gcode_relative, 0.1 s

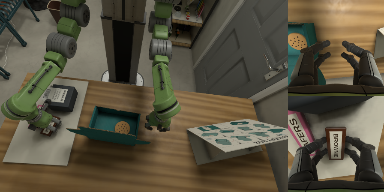R 582 -289 845, 0 0 -100, 21 98 0, 44, tips 18 -30 146, 18 30 146, -18 30 146, -18 -30 146. L 560 233 933, 1 7 -100, 8 99 7, 29, tips 18 23 146, 18 -22 146, -18 -23 147, -18 23 146. Base. Camera 756 87 1637, -44 10 -89, -5 99 13

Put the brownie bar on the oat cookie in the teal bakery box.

T1 G91 G1 X0.0 Y-0.4 Z9.4 A0.0 B0.0 C0.0 S29.4
